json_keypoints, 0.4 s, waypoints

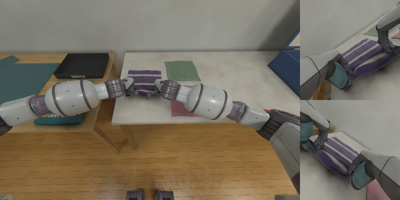R 674 -55 27, 14 4 -99, 99 7 15, 4, tips 23 50 150, 30 74 154, 5 76 153. L 690 131 28, 16 -4 -99, -99 6 -16, 4, tips 23 -49 151, 29 -72 153, 5 -74 153. Base. Head 0 54. Camera 190 0 624, 58 0 -81, 0 -100 0
{"right": {"points": [657.1, -60.1, 145.7, 662.2, -55.9, 25.2, 686.4, -54.1, 28.8], "thumb": [23.4, 50.2, 150.3], "index": [29.5, 74.3, 154.0], "middle": [5.4, 75.8, 153.1]}, "left": {"points": [670.7, 135.4, 146.5, 677.9, 131.6, 26.2, 701.5, 130.1, 30.0], "thumb": [23.0, -48.6, 151.0], "index": [29.4, -71.9, 153.3], "middle": [5.4, -74.2, 153.4]}, "base": [0.0, 0.0, 0.000], "head": [0.001, 0.950]}

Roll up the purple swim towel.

{"right": {"points": [664.0, -61.3, 143.2, 668.3, -56.9, 23.0, 688.1, -55.5, 25.4], "thumb": [23.4, 64.2, 145.3], "index": [29.4, 60.2, 149.0], "middle": [5.8, 69.7, 151.3]}, "left": {"points": [677.3, 136.5, 145.0, 683.3, 132.5, 24.8, 703.1, 131.3, 27.5], "thumb": [24.2, -64.8, 144.9], "index": [29.7, -61.9, 149.9], "middle": [6.2, -69.0, 151.4]}, "base": [0.0, 0.1, 0.000], "head": [0.001, 0.952]}
